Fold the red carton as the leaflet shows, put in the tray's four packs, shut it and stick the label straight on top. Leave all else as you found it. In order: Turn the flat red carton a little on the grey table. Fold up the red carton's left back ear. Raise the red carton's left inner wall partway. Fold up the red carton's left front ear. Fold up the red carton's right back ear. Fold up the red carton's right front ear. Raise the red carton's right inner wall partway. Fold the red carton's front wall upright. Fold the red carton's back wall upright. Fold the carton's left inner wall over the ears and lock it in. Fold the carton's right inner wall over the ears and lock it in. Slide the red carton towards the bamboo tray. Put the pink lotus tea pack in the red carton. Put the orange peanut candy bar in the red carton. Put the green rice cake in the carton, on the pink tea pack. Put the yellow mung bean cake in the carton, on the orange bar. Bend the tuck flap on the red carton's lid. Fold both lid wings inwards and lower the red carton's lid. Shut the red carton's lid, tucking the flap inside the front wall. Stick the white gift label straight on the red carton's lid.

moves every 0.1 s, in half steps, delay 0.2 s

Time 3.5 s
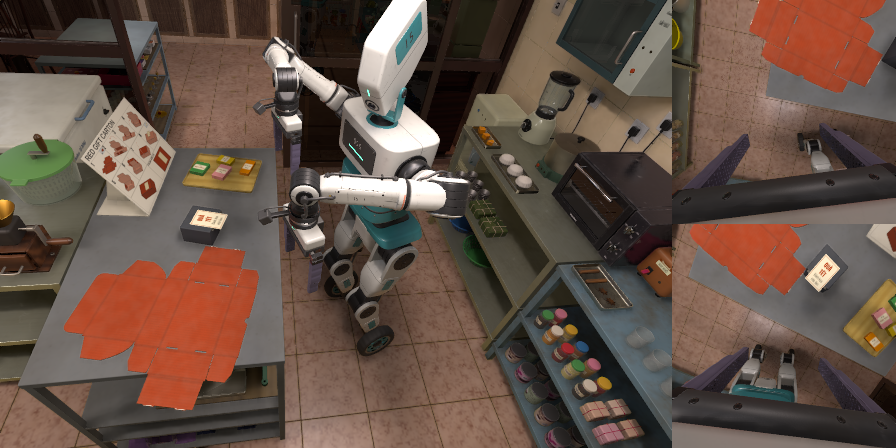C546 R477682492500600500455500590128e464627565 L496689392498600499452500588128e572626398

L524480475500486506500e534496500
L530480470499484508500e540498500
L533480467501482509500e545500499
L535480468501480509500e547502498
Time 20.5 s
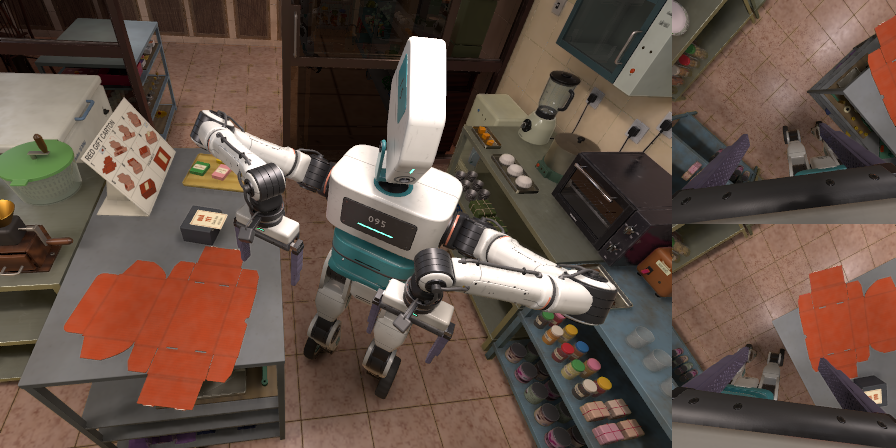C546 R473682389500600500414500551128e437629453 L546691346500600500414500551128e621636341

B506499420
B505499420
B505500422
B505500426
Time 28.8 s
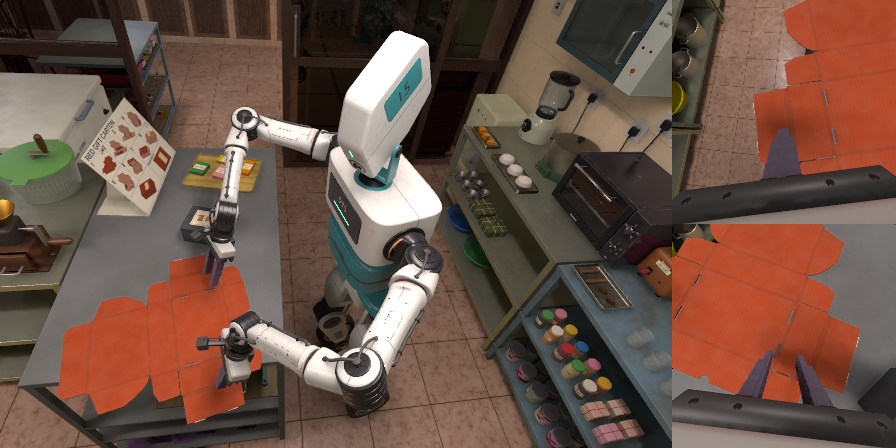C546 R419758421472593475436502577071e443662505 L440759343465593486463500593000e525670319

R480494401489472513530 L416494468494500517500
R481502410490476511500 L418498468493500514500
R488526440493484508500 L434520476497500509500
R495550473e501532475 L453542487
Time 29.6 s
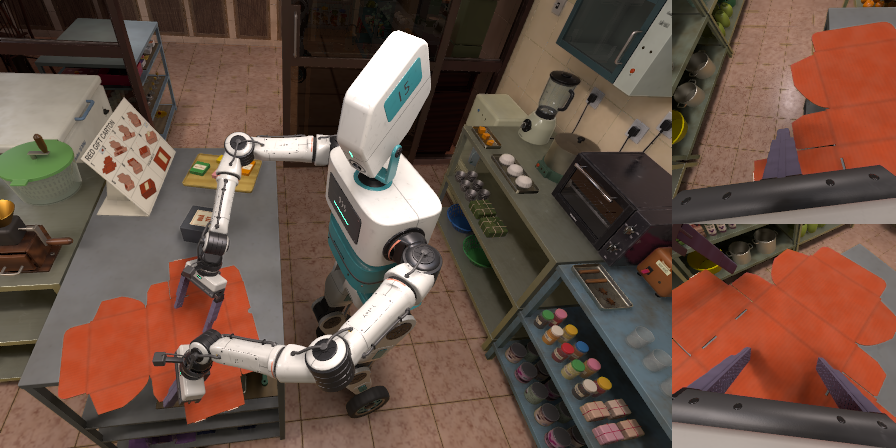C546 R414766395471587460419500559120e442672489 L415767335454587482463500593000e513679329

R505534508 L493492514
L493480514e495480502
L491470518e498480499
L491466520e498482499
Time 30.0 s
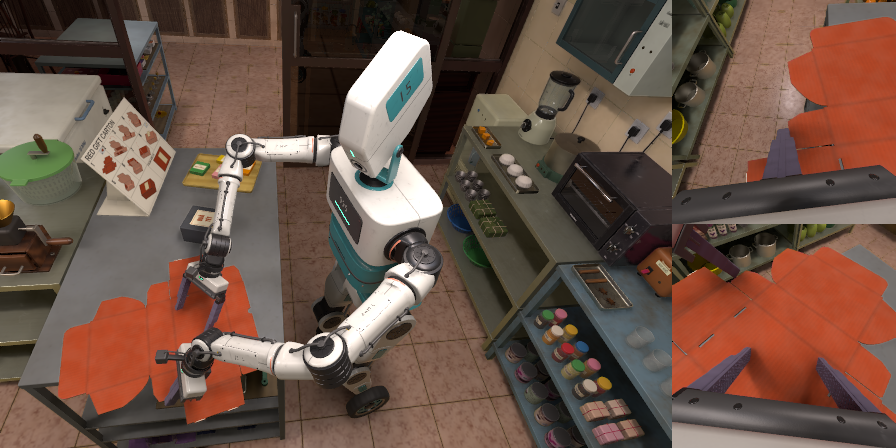C546 R414766395469585458419500559120e442673489 L415766336454587481463501593000e512678329

L487464525e497482501
L484462532e491476507
L479460548e484482514
L474464561e477484523
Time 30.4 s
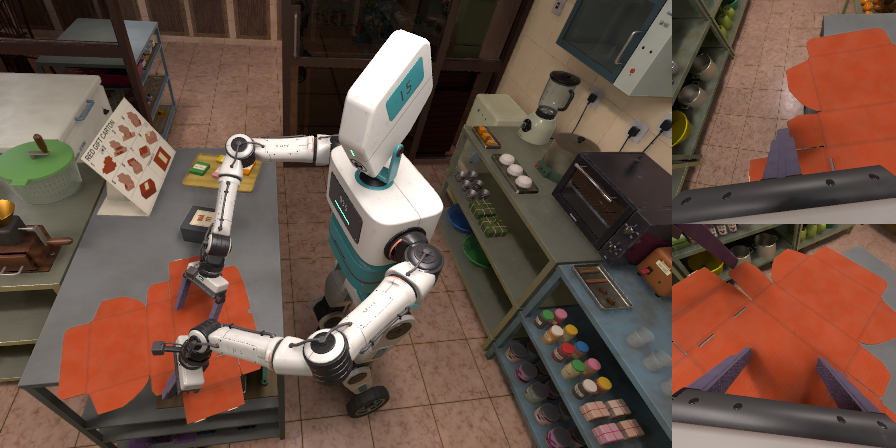C546 R414766395469585458419500559120e442673489 L414758339454587480463501593000e511673330

L470480570504502501500
L469500574508502503500
L470524570515502505500
L473542563523500506500
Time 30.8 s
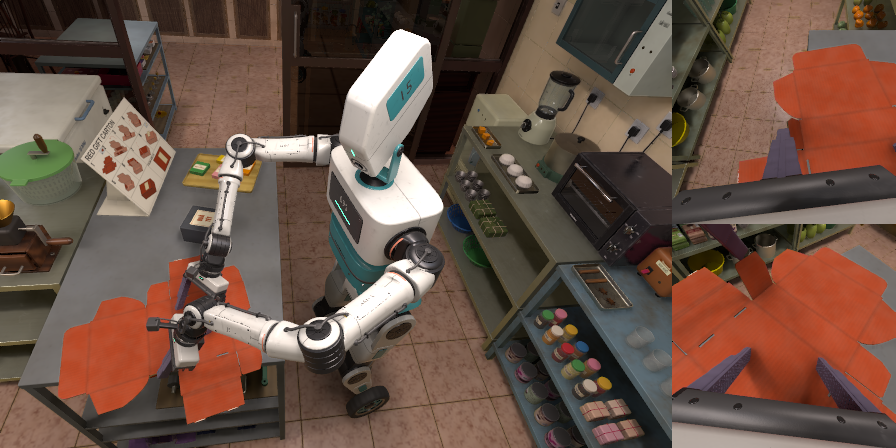C546 R414766395469585458419500559120e442673489 L408749353452586483463498593000e506671335

L478560549525500507500
L483572536523500506500e500544506
L491580518514498503500
L491556518509500503500
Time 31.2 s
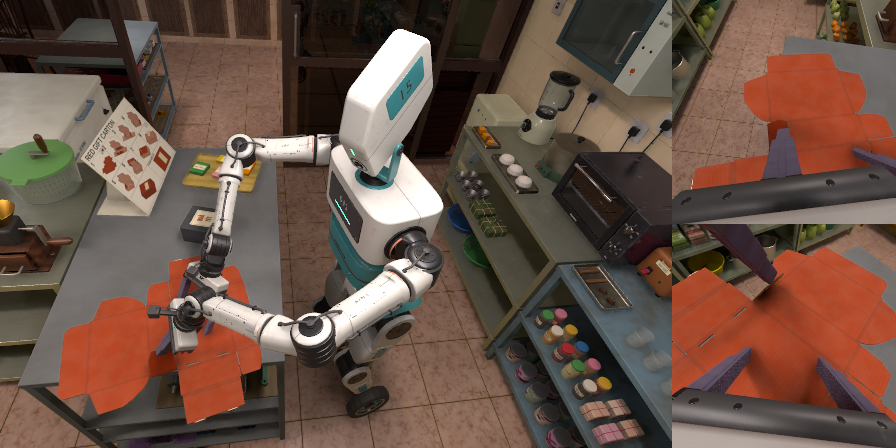C546 R414766395469585458419500559120e442673489 L404756365447585496464482592000e505679338

L504498508
L518438498501500498500
L529418491498500495500e523442466
L540426485495502492500e522440470
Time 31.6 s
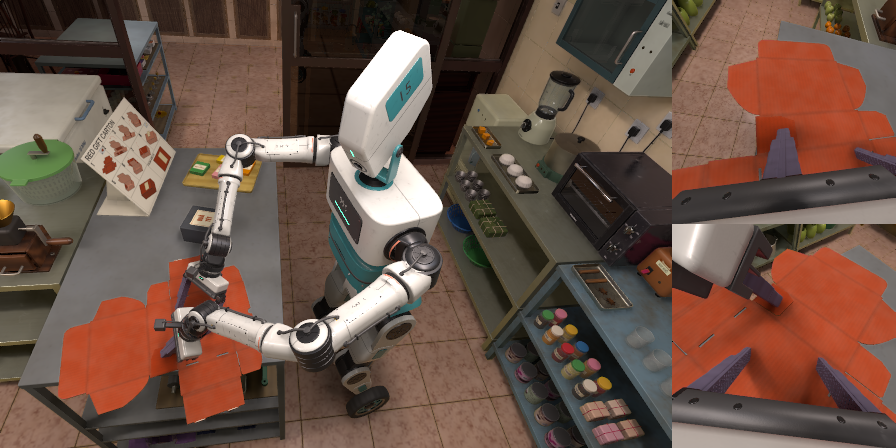C546 R414766395469585458419500559120e442673489 L405758367445584501464476590000e506680336

L556450474486502484500
L574476459480502478500
L582498443485502477500
L582512427495502479500
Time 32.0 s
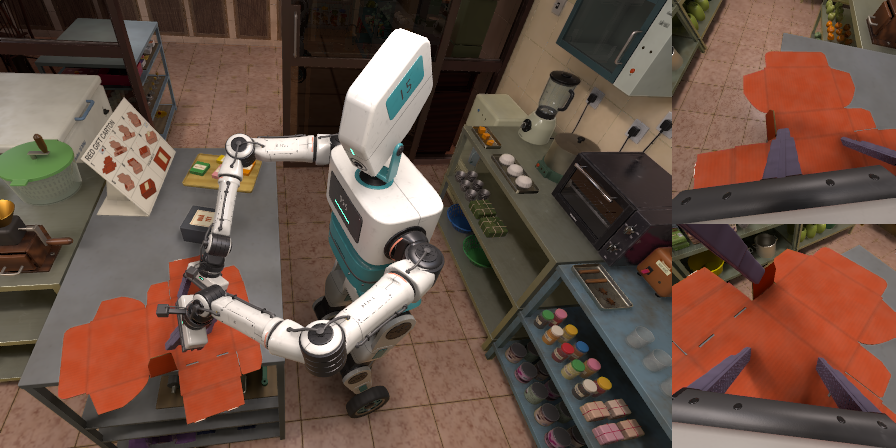C546 R414766395469585458419500559120e442673489 L415746363452587495464485592000e511669330

L576524415509502486500e574502444
L568530406524502494500e595512437
L566532400529502496500
L563532403530502498500
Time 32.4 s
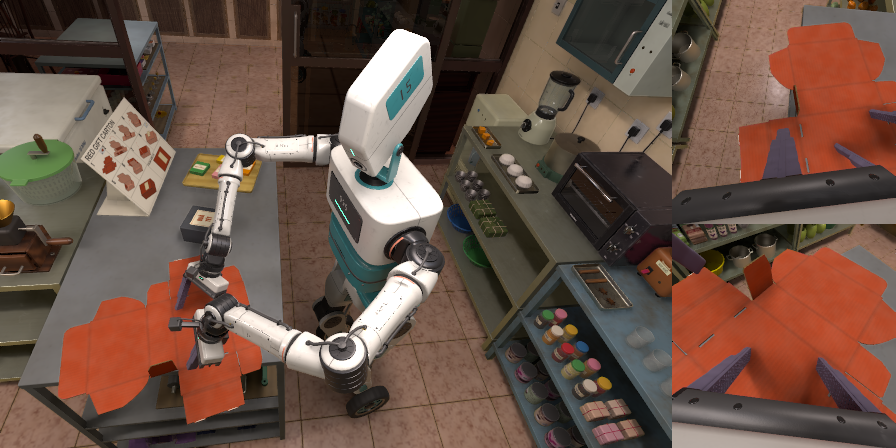C546 R414766395469585458419500559120e442673489 L432749347462592496464489593000e527669318

L554540415530502500500
L545548429527502501500
L527562454526502503500
L512572479528502506500
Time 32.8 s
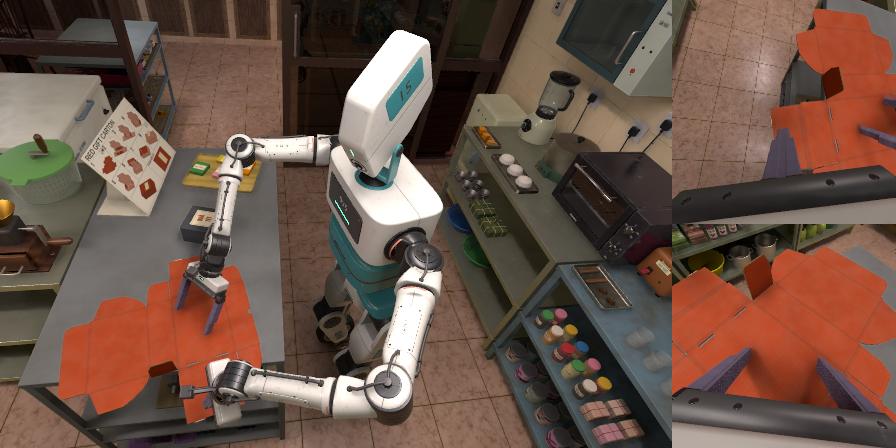C546 R414766395469585458419500559120e442673489 L446756328462591518465468588000e544677311

L501574498524502509500
L494566511520500509500
L489542526515500505500e488530510
L484518532509500503500e487512506
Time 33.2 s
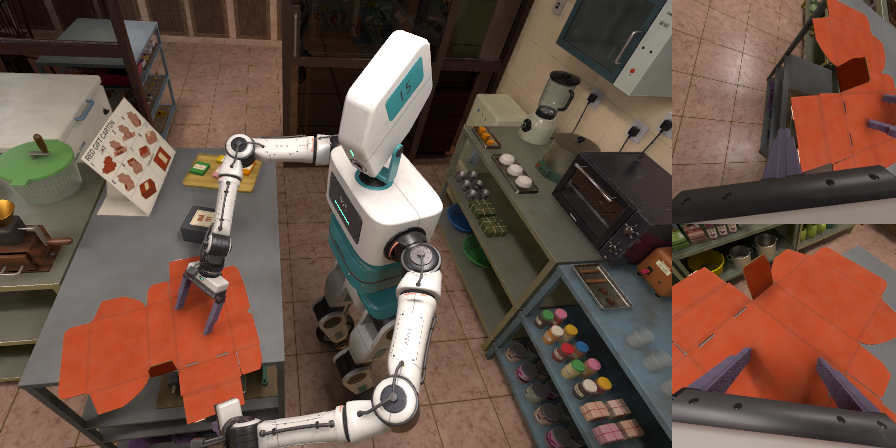C546 R414766395469585458419500559120e442673489 L448770324458584535468450581000e545688312

L487506523506500502500
hold
hold
hold
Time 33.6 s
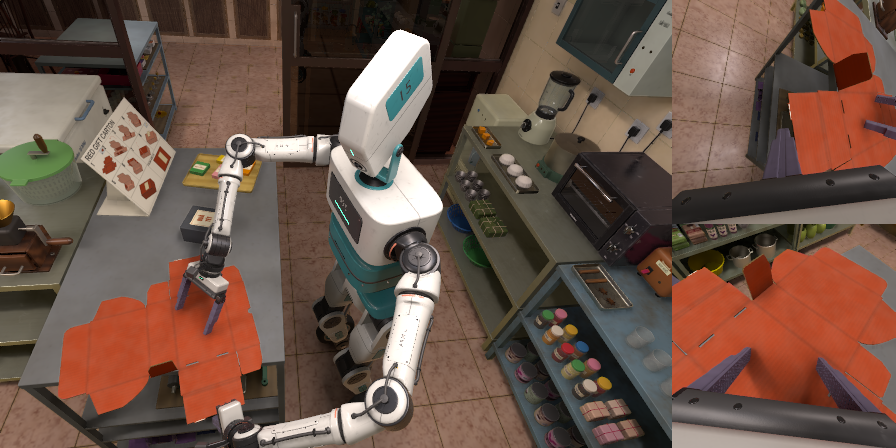C546 R414766395469585458419500559120e442673489 L446774329456580541470443577000e544690313

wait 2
L496504499
hold
L496504499
hold
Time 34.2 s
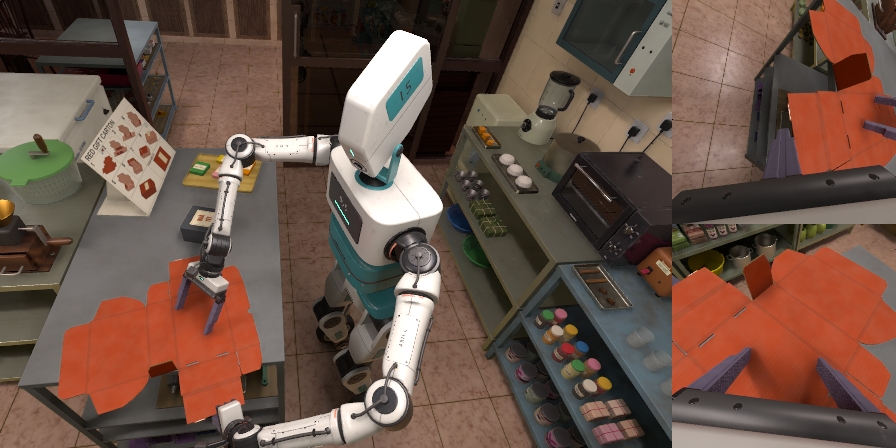C546 R414766395469585458419500559120e442673489 L446774329456580541470444577000e543690313

hold
L495490509
L490474516502500501500
L491458514
L489446517
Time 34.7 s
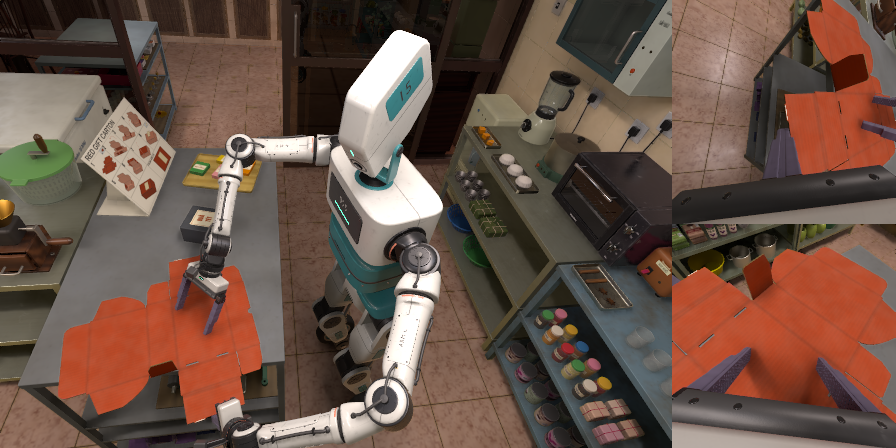C546 R414766395469585458419500559120e442673489 L446771330455580541470444577000e544689313

L487442523
L485442529
L481436540e495468496
L479432548e492464497
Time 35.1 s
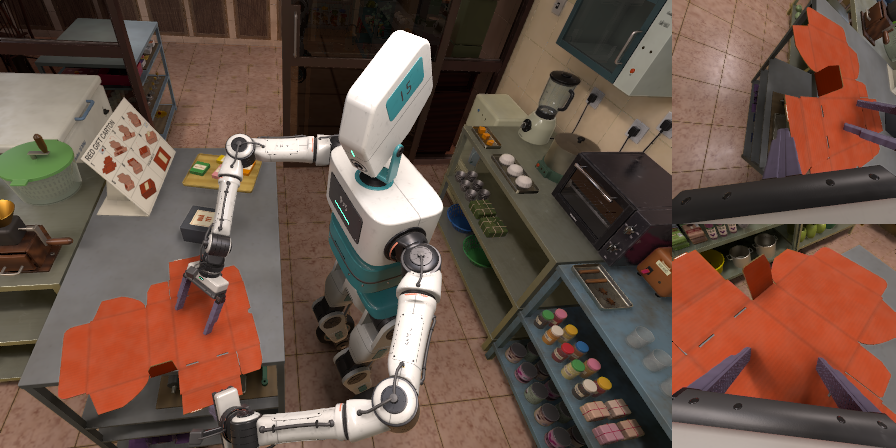C546 R414766395469585458419500559120e442673489 L444757335455579541470443577000e546684311

L475434557497502497500e480462501
L474442561489502494500
L472454566482500491500
L470464570476500489500
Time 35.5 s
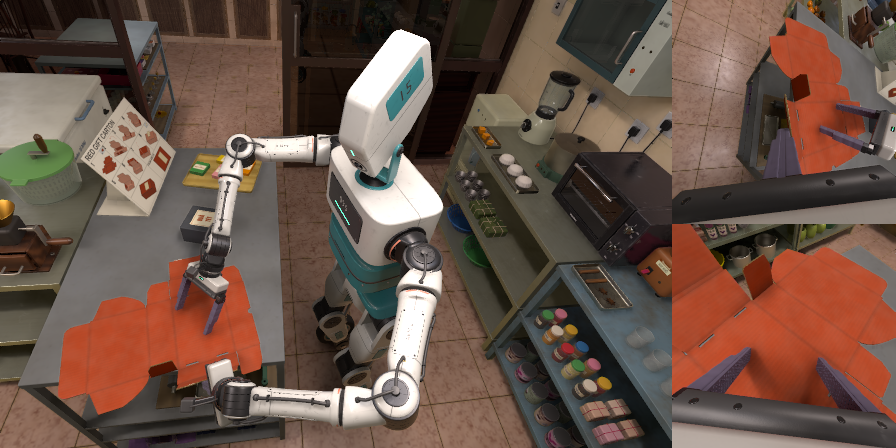C546 R414766395469585458419500559120e442673489 L440744345457582538469447579000e542675311

L467476573474500489500
L466486575474500489500e419458543
L467498573476500489500e417458553
L478506562478500490500e428470553
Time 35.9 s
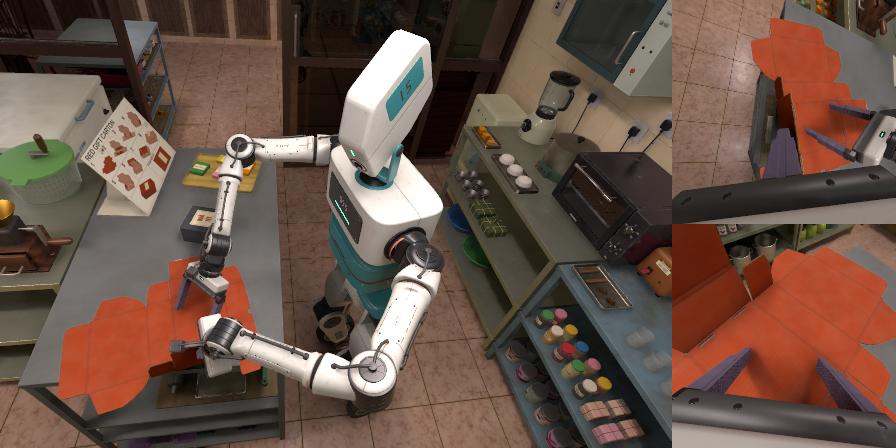C546 R414766395469585458419500559120e442673489 L434738361463591522466465587000e527666318

L523514519484500492500e484482514
L571516475489500496500
L594518451491500497500
L596518452491500495500
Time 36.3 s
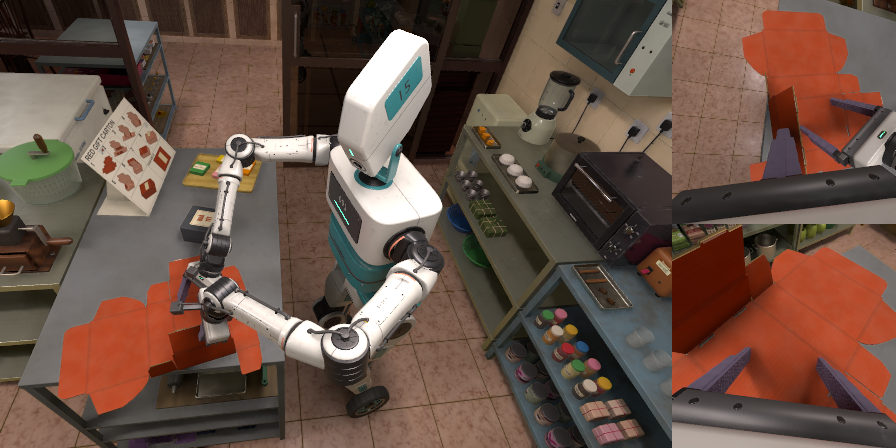C546 R414766395469585458419500559120e442673489 L439739366468594508464480591000e522661321

L591522454490500492500
L583530458490502492500
L563554467490502488500e526508488
L538578478489500483500e483512507
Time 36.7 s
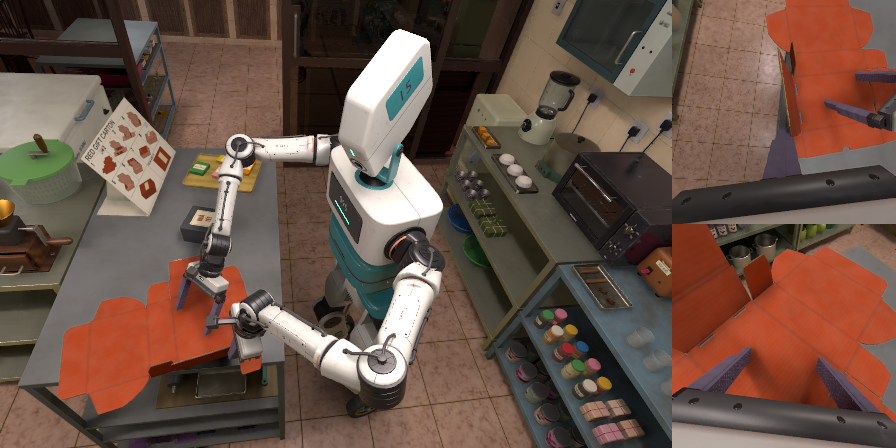C546 R414766395469585458419500559120e442673489 L459744356471596501464488592000e538661313

L517592489490500481500
L505592498493500485500
L499572502496500492500
L496550505
